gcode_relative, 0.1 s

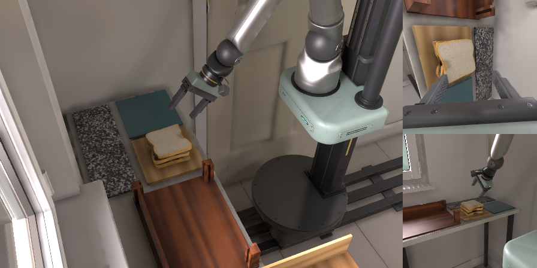R 529 37 171, 67 3 -74, 74 4 67, 80. Base. Camera 840 1005 1118, -25 -65 -72, -93 36 -1

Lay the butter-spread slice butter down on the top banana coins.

M2
